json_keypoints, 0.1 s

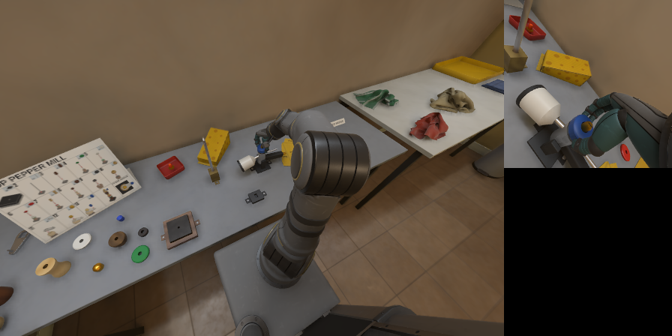R 452 -140 126, -1 0 -100, 99 14 -1, 34, tips 11 14 104, 20 61 105, 5 61 105. Base. Head -26 52. Camera 7 126 638, 56 -27 -79, -44 -90 0
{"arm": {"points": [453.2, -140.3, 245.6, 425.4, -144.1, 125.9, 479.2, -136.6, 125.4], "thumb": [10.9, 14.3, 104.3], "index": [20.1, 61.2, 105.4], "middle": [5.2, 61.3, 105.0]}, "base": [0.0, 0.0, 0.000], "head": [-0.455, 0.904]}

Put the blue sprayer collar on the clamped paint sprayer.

{"arm": {"points": [451.1, -139.4, 243.6, 432.0, -134.6, 123.6, 470.1, -145.0, 123.6], "thumb": [15.7, 34.9, 100.3], "index": [19.0, 52.4, 103.6], "middle": [4.7, 50.5, 102.4]}, "base": [-0.1, 0.0, 0.000], "head": [-0.452, 0.904]}
